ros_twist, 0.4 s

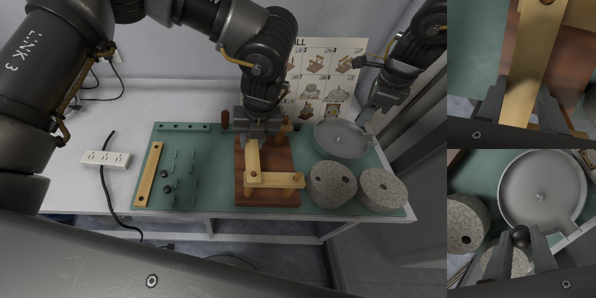R 589 -278 961, 0 1 -100, 94 -34 0, 22. L 464 10 925, 1 0 -100, 18 -98 0, 35. Base. Head 12 55. Camera 121 15 1378, 56 12 -82, 21 -98 0

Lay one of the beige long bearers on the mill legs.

right_twist: {linear: {x: 0.000, y: 0.000, z: 0.000}, angular: {x: 0.00, y: 0.00, z: 0.00}}
right_gripper: {position: 0.000}
left_twist: {linear: {x: 0.000, y: 0.000, z: -0.010}, angular: {x: 0.00, y: 0.00, z: 0.00}}
left_gripper: {position: 0.048}
cmd_vel: {linear: {x: 0.000, y: 0.000}, angular: {z: 0.000}}
head: {pan: 0.00, tilt: 0.00}
